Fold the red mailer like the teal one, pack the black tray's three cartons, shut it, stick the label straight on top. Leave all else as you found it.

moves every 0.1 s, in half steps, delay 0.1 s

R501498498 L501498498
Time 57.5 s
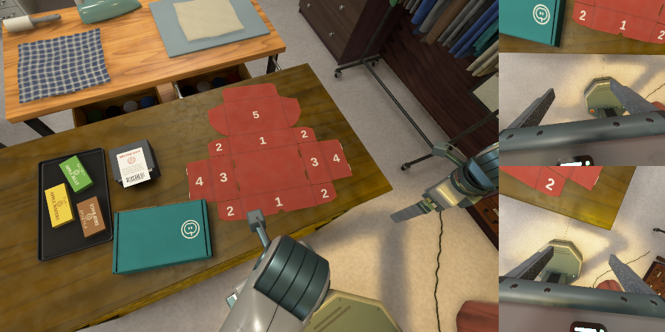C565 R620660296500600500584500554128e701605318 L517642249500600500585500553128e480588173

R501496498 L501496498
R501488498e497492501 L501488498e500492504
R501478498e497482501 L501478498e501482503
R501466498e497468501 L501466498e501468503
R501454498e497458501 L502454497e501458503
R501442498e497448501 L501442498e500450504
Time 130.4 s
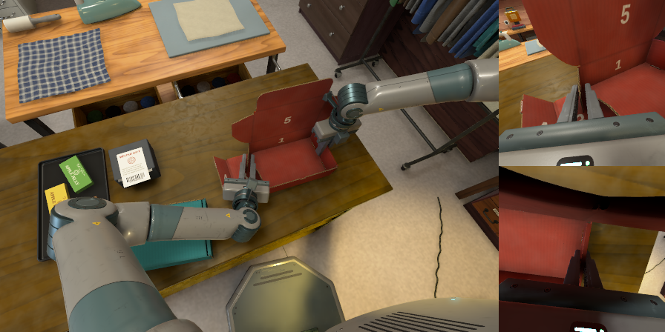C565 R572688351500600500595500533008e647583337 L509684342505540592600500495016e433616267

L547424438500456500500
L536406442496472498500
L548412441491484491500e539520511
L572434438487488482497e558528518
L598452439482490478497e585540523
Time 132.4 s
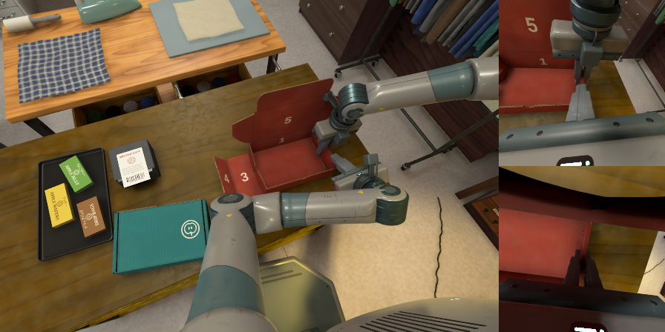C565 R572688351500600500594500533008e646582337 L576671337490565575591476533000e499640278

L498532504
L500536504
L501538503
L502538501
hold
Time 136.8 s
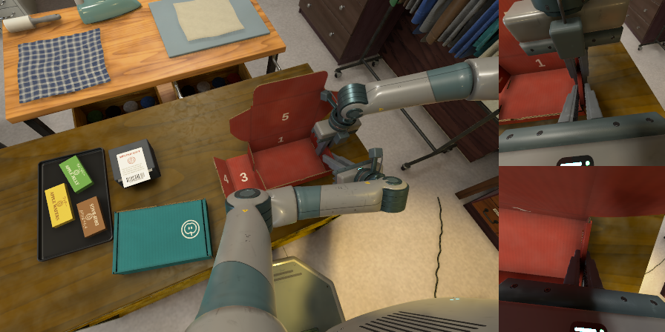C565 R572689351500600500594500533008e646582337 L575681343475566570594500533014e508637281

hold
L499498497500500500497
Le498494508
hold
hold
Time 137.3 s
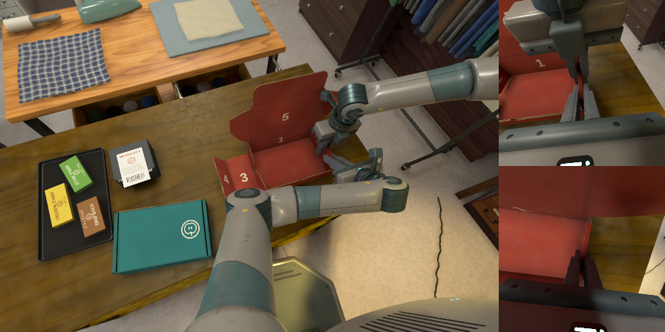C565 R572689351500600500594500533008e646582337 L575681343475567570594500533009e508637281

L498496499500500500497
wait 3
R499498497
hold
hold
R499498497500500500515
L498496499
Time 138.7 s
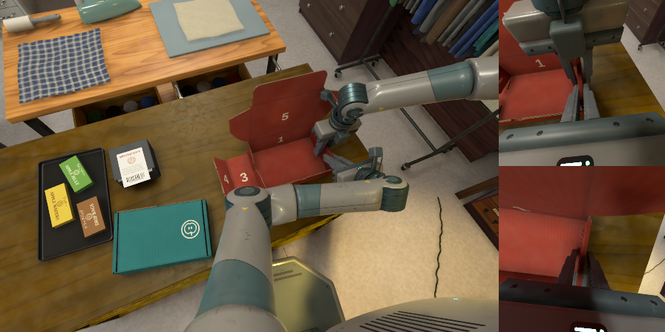C565 R572687351500600500594500533023e646582337 L575681343475567570594500533009e508637282

R498392499
R496406498503500495488
R492440494505500487500
R490478493506500483489
R491504496
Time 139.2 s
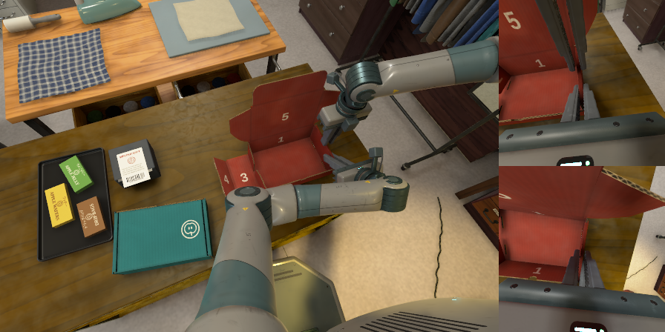C565 R571671351505600502594495533000e646571339 L575681343475567570594500533009e508637282

R496520498502500492500
R499528497
R502532496
R499534497
R499542497
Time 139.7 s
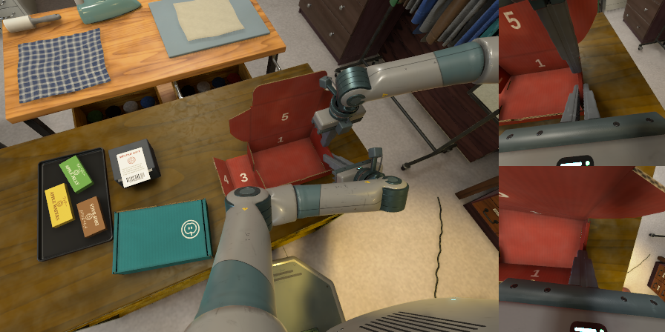C565 R571674351508600503594491533000e643573340 L575681343475567570594500533009e508637282

R499548497
R499552497
hold
R501542498
R501524498
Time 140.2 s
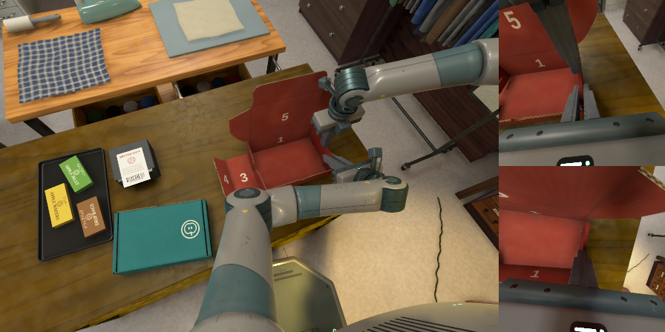C565 R571674351509600503594490533000e641573340 L575681343475567570594500533009e507636282

R501516498
R501514498
hold
hold
hold
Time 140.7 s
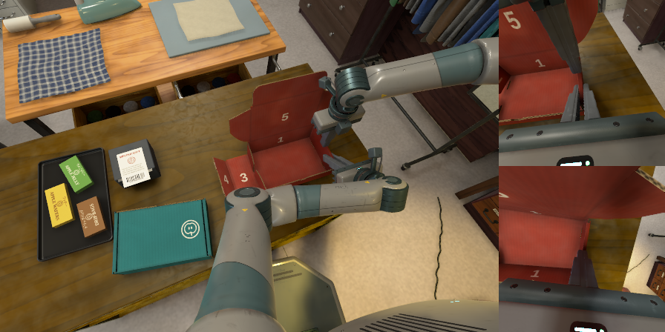C565 R571674351509600503594491533000e642573340 L575681343475567570594500533009e508637282

R499504497 L499494497500500500509
R499496497 L499496497501500498500
R499494497 L498502504502500492500
R499494497 L497508510505500487500
L497508510505500487500
hold
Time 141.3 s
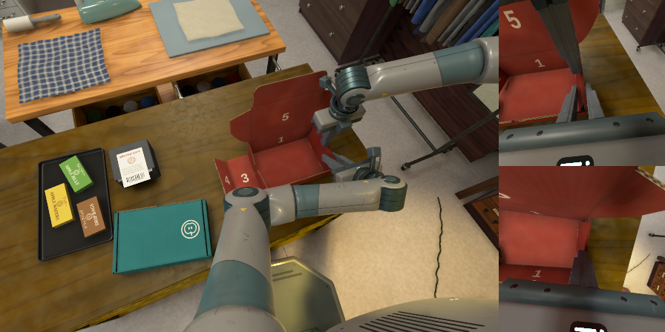C565 R571673351508600503594491533000e643573340 L575681344477567571594497533018e506637282

R499504497
R499510497
R499512497
hold
hold
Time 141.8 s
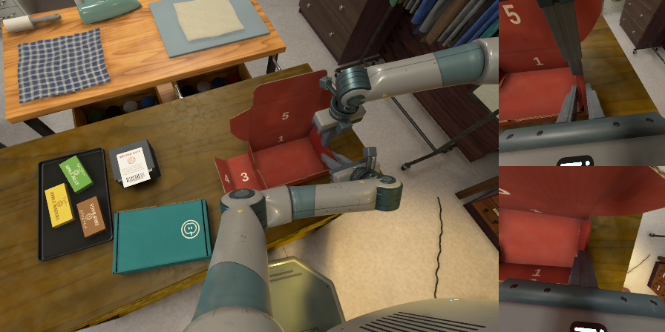C565 R571674350508600503594491533000e643573340 L575682345479567572594493533018e505638281

L498500499500500500491
L498500499500500500491
L496500498500500500494
L498500499501500498495
L498500499501500498495
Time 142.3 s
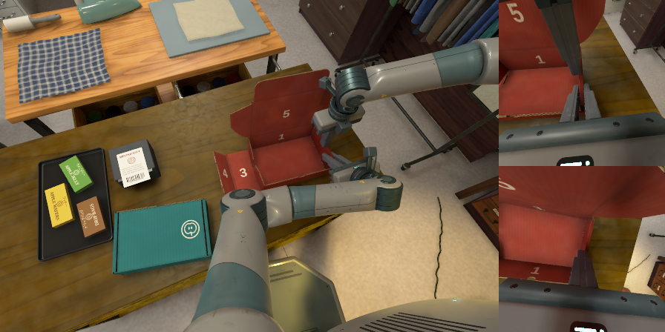C565 R571674350508600503594491533000e642573340 L575682344479567572594494533010e505638281

L498500499501500498495
hold
hold
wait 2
R501508498
R501512498
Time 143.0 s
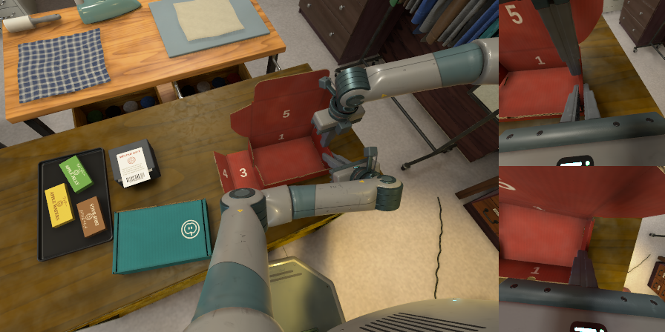C565 R571674350508600502594491533000e642573340 L575682344479567571595495532009e505637281

R501514498
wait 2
R503520499
R503528499
R503536499e494514499
R503540499e492520498 L498500499502496496513
R503542499
R503542499 L499494497502498496500
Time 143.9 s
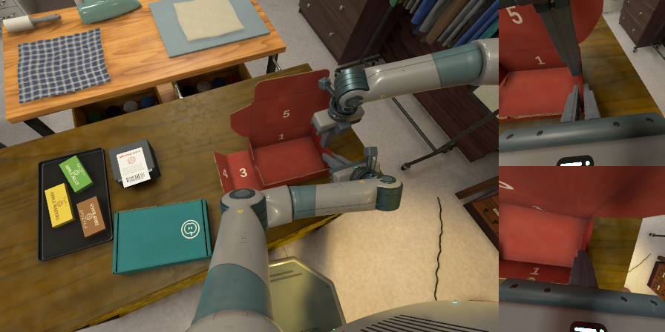C565 R570675350509600503594491533000e641573340 L575682344479567571594495533022e505637281

L503472486500500500500
R504542500 L508446471497500505500
R504526500 L509424460497500510500e521486517
R504512500 L499418453497498510500e517482520
R504508500 L456436449498498508500e474494507
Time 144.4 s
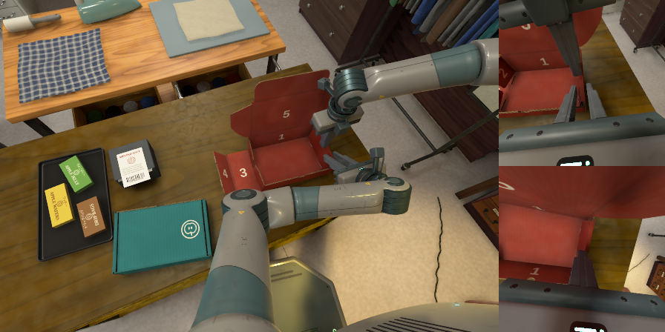C565 R570675350509600503594491533000e641573340 L576674339477567571594497533022e507636283

L412458444497500505500e432534461
L370480450496500503500e393552433
L351490458490498497500
L341496474470498489500
L342500485446498482507e361494468
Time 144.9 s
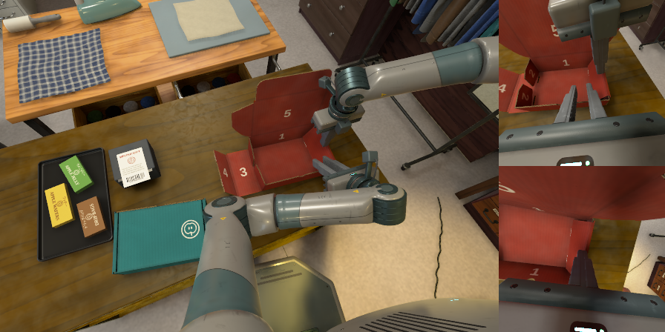C565 R571674351508600503594491533000e642573340 L559667331476568569595500533022e494641276

L342502494429498477500e366478482
L342502494420500473516e372464492
L344502489418500472500e377454494
L346502481420500471515e376442498
L350502474437500475500e358422493
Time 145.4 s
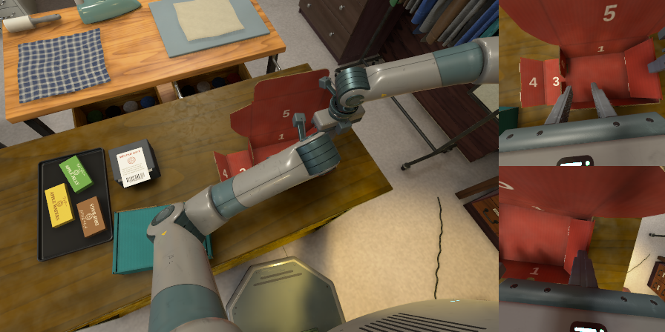C565 R571674351508600502594491533000e642573340 L527668329488594531594501533043e467638271

L352506466455500482514e338402484
L352508461e326382468
L357510459488498496500e342386454
L395508468e391418459
L443504480
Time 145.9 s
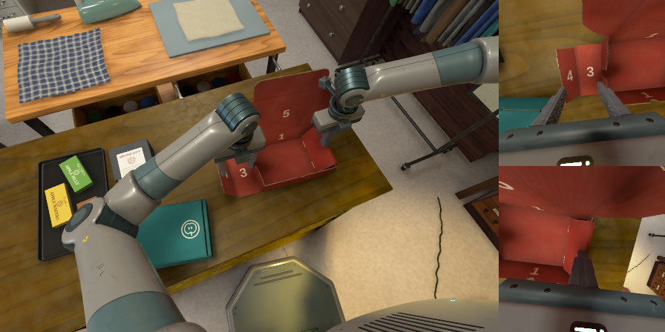C565 R571674351509600503594491533000e642573340 L494670322499600501594500533072e430615265

R502512496
hold
hold
hold
hold
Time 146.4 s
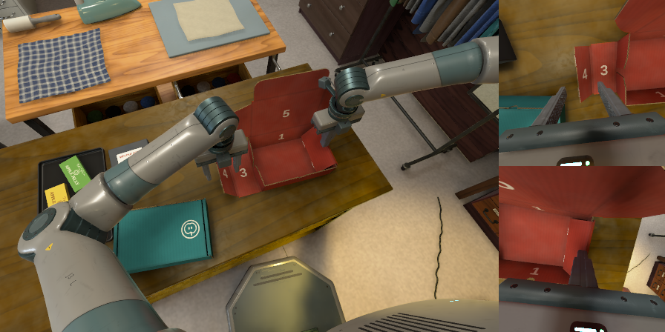C565 R571674351509600503594491533000e642573340 L490670321500600500594500534072e428613263

hold
L503502499
L504502500
hold
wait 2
R501508498 L545490518505502485488
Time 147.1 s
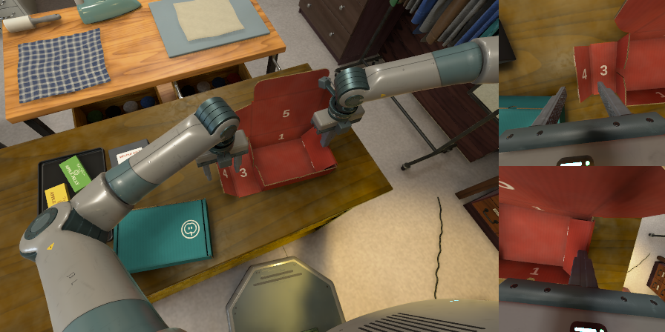C565 R571674351509600503594491533000e642573340 L490670321500600500594500534072e428614263

R499504497 L587482537511502470460
L623476553515502456463
L636474559515502452464
L639478561516502450500
L640486559516502450500
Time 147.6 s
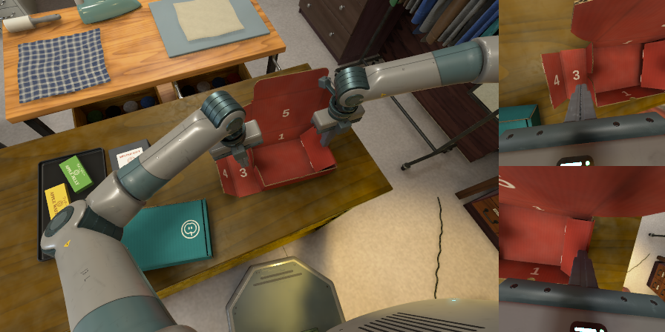C565 R571674351509600503594491533000e642572340 L509667329522597507592477531000e433618266

L640502555518502451500
L639520552518502451500
L638540547518502451500
L635554543518502451500
L633562542516500454500
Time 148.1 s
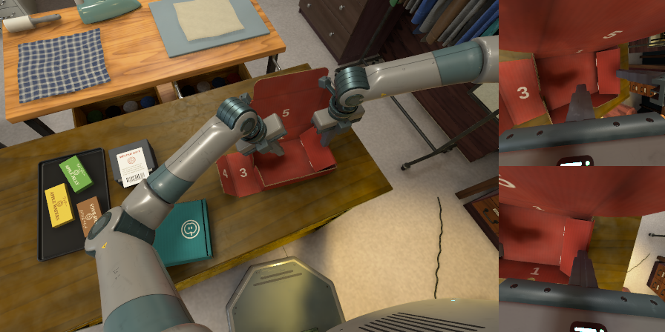C565 R571674351509600503594491533000e642572340 L539671341556581517577441525000e448632265

L628566540515500461500
L614566535513500466500
L596564528510500471500
L574558522508498479500
L559550516506498483500e552526499
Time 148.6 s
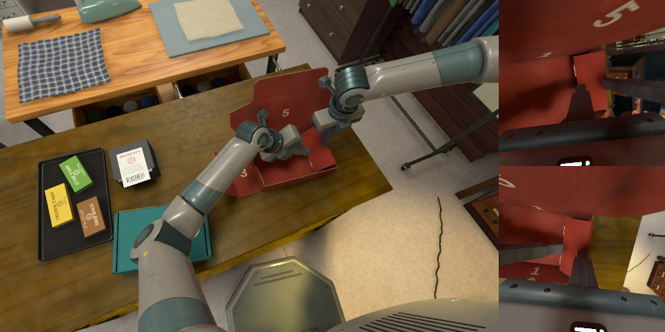C565 R571674351509600503594491533000e642572340 L560682347573565522562424519000e462641262

L549536514505498489500
L544526511504500493500
L540524509502500496500
L538520508
R500506500
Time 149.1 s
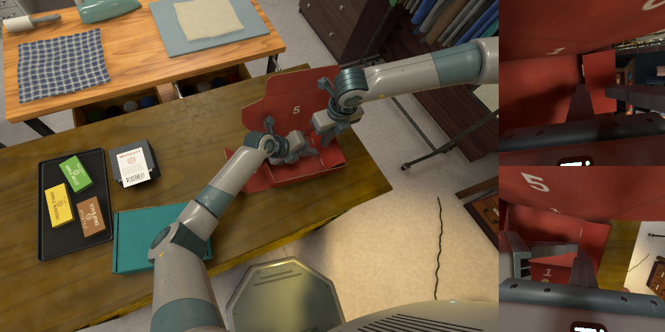C565 R570675351509600502594491533000e642573340 L570689351578558524556419517000e471646263

R499502497 L507498499
hold
hold
R499502497
hold
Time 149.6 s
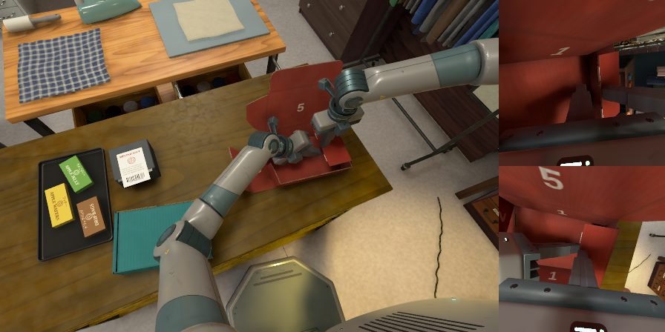C565 R571676351508600503594491533000e642574340 L571689351577559524556419517000e472646263

hold
L501498498
hold
R498498499501500503500
R500498500497504510500
R501498498495506518500
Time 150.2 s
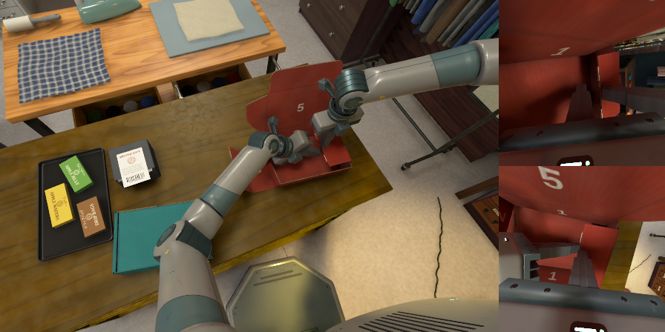C565 R570676351507600502594493533000e643574340 L571689351577559524556419517000e472646263

R501498498493510523500
R502498496491510527500 L501498498498500504500
R500498496489506535500 L501498498495504515500
R499496497488504537500 L497498496492506529500
R501498498493502528500 L484498492487506543500
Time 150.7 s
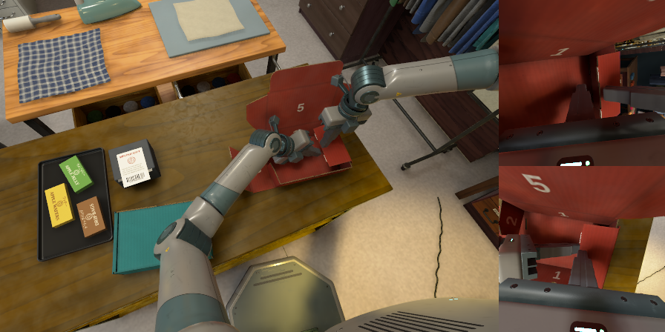C565 R570675351487599496595514527000e656577335 L571689351574564522561423518000e472644266

L466498487485502553500
L439498483483500561500
L413498477481500564500
L390498469482500567500
L377498465482500563500
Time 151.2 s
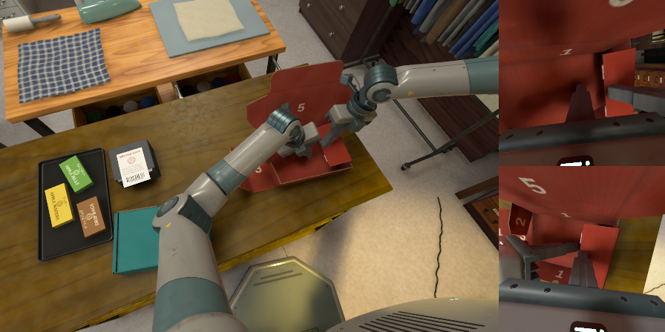C565 R571675351480598494594520526000e660578333 L562689348547587513584452524000e472636276

L371502462485500553500
R497498496502500496500 L383508466488500541500e462466514
R497500496505500485500 L417522474
R497502496507500477500 L452526485
R496502498506500479500 L480524490
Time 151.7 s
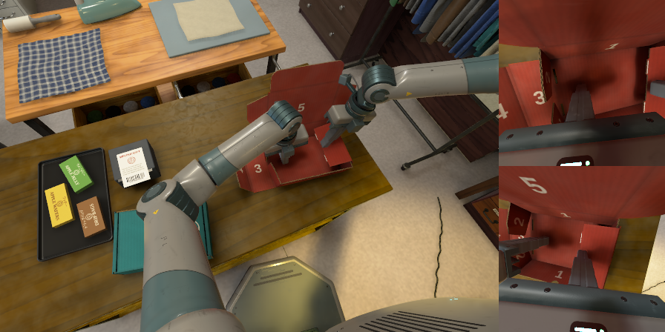C565 R571676351486599496595514527000e657577335 L540692342518598506595481527000e465629280

hold
R500500500
hold
hold
R502508501502500492500 L492516494
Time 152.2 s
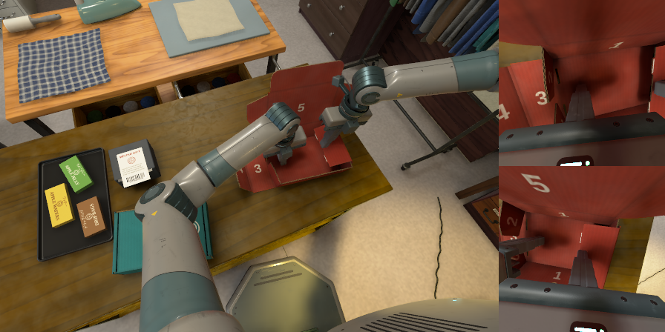C565 R571676351492600498596509527000e653576336 L539692342518598506595481526000e464629280

R504516500504500484500 L492518494
R508528502507500477500
R513534502509500473500 L491518496496500503500
R518540505507500472500
R526546506507500472500
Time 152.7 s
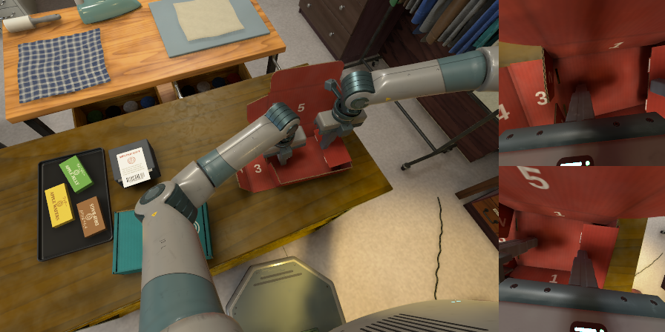C565 R571679351503600501596496527000e647577338 L539692342518598506595481526000e465629280

R534550508505500476500
R544554511505500478500
R555556514505500482500
R565558517503500486500
R577558521
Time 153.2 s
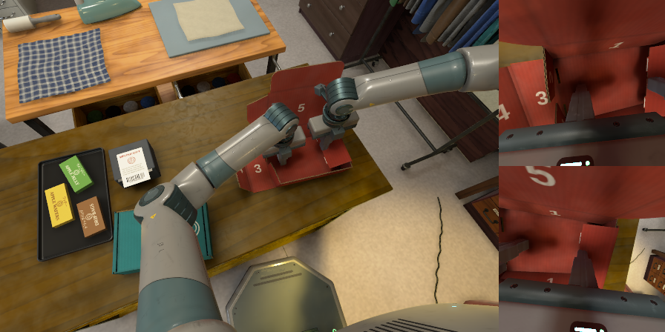C565 R572680351516599505595483527000e638577340 L539692342519598506594480526000e465629280

R585558523e531514491
R506504505499500502510e497500501 L506504505499500502500 B500500500
R497504501500500500505
hold
hold
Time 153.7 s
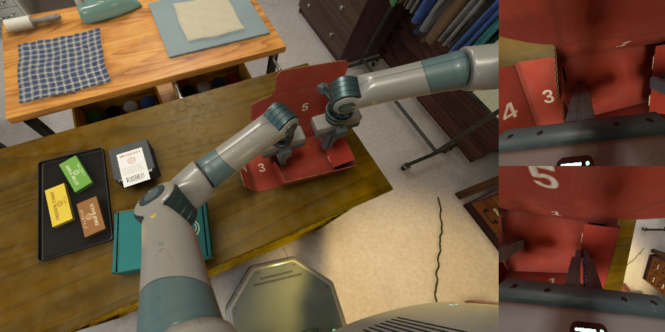C565 R575680352516599504595483527001e639576340 L539692342518598505594481527000e465629281

R493508496
hold
hold
hold
hold
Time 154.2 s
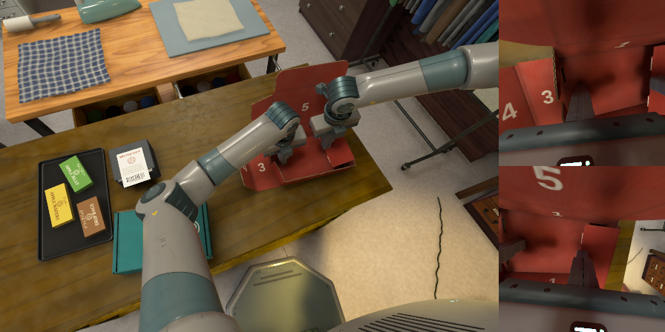C565 R574680352517598505595482527000e638576340 L540692342518598506595481527000e465629281

hold
hold
hold
hold
hold
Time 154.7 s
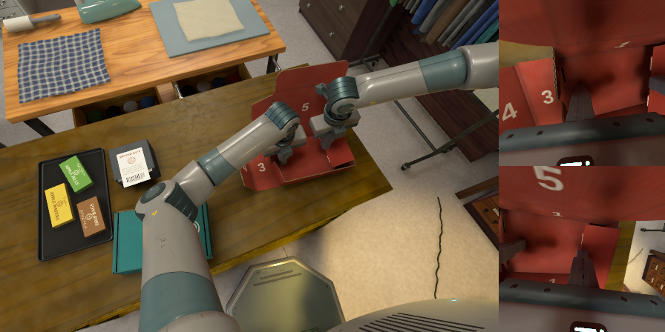C565 R574680352517598505595483527000e638576340 L540692342518598506595481526000e465629281

hold
hold
hold
L500498500502500496500
L500480500504500488500
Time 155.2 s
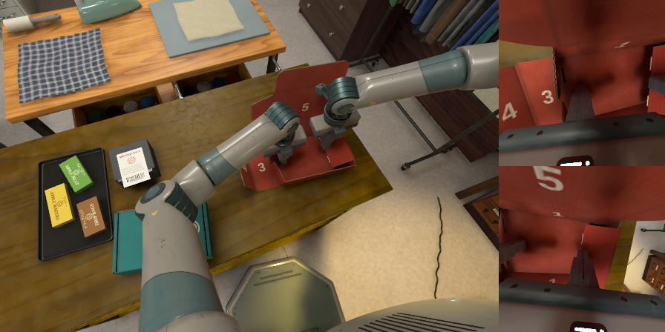C565 R574681352516599505595483527000e638576340 L540692342518598506595481526000e465629281

L499456497505500482500
L494424495
L488400489501504494500
L474392485498520508500
L463402481497540519500
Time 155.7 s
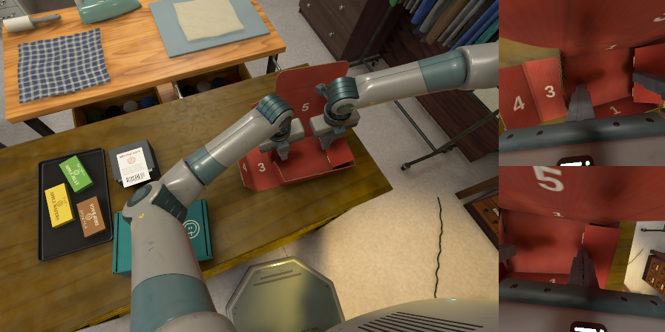C565 R574681352516599505595483527000e638576340 L538678341525597507594474524000e459625280

L465432485499560520500
L472462488503572517500
L480484490504578513500
L486492493505582512517
L488496494506582510500e495458527
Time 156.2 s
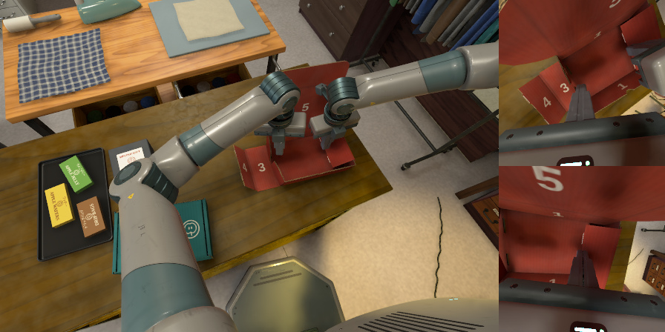C565 R574681352516599505595483527000e638576340 L532669339515599500596486477016e456615288

L488496494504584509531
L487498495506582510500
L488500494506582510529
L489502495507582508500
L491506495506584510529
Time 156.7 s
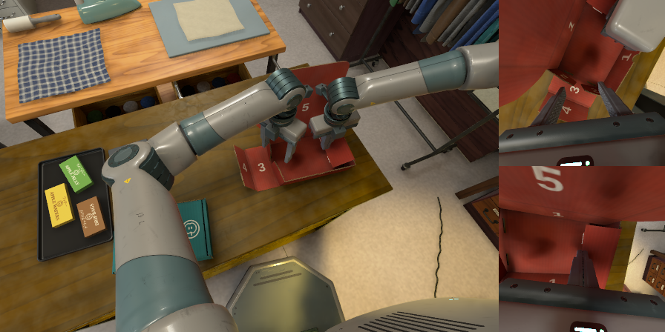C565 R574681352516599505595483527000e638576340 L530669339508600498573493432075e455609291

L493506496506584510500
L496512498504578509500
L498520499504556506500
L499530497503532504500
L499530497
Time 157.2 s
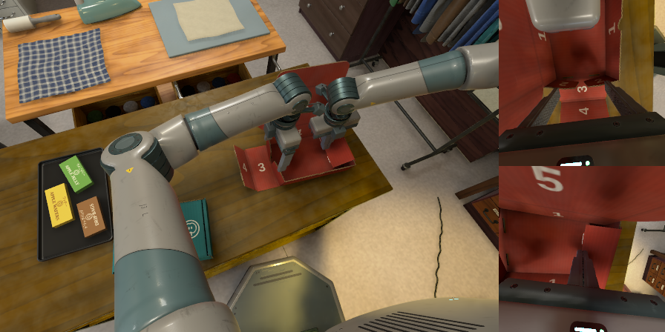C565 R574681352516599505595483527000e638576340 L529672339501600499528499404104e456605294

L499524497
L501516498
L499518497498500499485
L499522497
L499524497498498499482
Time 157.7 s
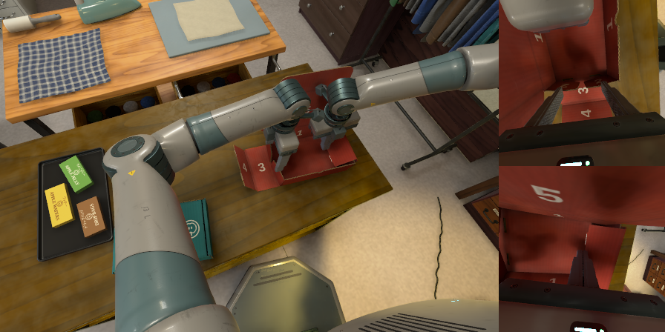C565 R574681352516599505595483527000e638577340 L529675338500600500526500404088e456606294

L499528497
L500528496
hold
L500528496
hold
